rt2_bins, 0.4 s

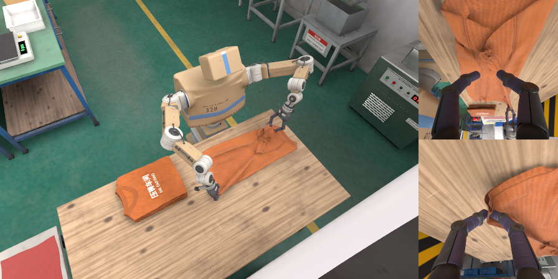R 547 -258 874, 13 26 -96, -90 44 0, 0, tips 0 -7 148, 0 9 149. L 348 246 941, 3 -38 -93, 100 8 0, 31, tips 0 24 146, 0 -23 146. Base. Camera 966 -543 2178, -49 26 -83, 46 89 1

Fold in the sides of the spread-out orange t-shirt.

0 151 127 110 130 127 106 255 128 128 128 128 128 128 128 128 128 128 128 128 193 128 128 128 128 128 128 128 128 128
